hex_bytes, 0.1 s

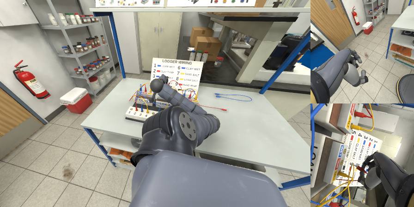R 99 393 626, 76 47 44, -50 0 87, 0, tips 17 36 106, 19 56 107, 7 45 63, -11 43 56, -22 42 51. L -507 328 -266, 24 94 25, 72 1 -70, 14, tips 17 -27 107, 17 -68 108, 6 -43 74, -10 -41 66, -21 -39 60. Base. Head -76 42. Camera 572, 0 67 74, 100 0 0

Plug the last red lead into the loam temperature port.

800800800800800800FFF800800800800800800800800800800800800800800800800800800800800800DAC800800800800800800800800800800800800800800800800800800800800
